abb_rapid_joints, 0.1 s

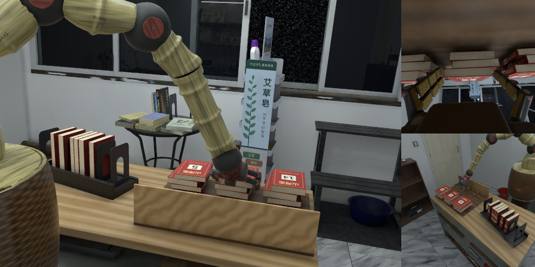R joints 56 48 44 59 106 41 34, 609 -545 82, 81 -8 -57, 10 100 0, 127. Torso joints 404. Base. Camera -595 -602 588, 95 15 -27, 17 -98 5
MoveAbsJ [56.0,48.1,43.8,59.2,106.3,41.0,34.1], vmax, fine, tool0;
g_MoveTo 126.6;
Set_torso [404.1];
Set_base [0.0,0.0,0.0];

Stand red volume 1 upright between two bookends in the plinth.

MoveAbsJ [56.0,47.9,43.9,59.3,106.4,41.0,34.0], vmax, fine, tool0;
g_MoveTo 87.5;
Set_base [0.0,-0.3,0.0];
